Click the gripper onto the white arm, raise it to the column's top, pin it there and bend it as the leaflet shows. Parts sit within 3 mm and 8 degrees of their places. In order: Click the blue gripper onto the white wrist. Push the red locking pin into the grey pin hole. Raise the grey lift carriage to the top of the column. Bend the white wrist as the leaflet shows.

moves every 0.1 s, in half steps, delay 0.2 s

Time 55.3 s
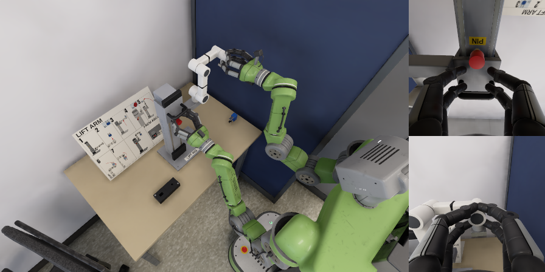C556 R524640436427501568568504573000t519497642i518507644m482517646r482485646e587713382 L478685398430474566432500427037t518526647i518473647m482473646r482525646e549760314

Lm500474502r500519502
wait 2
R507494497t499514491i500471481m500461478r500536478 Lr500520502
Rt499504497i500483490m500473487r500525487
Rt499486502i500506499m500496497r500502497
Rt499475504i500522502m500512500r500487500
R505494496t499474505i500526503m500514501r500485501 Lr500521502
Ri500524503m500515502r500484502
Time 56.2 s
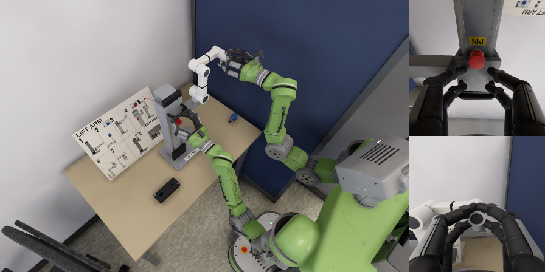C556 R524640436427501569569505572000t519494642i518507644m482517646r482484646e587713382 L478685398430474566431500427037t518526647i518473647m482473647r482525646e549760314

Rt500495501i500509501m500506501r500493501
Ri500501500m500501500r500499500 Lr500522502
Rt500502500 Lm500475502
Ri500498500
L504492500
L506498499r500523502
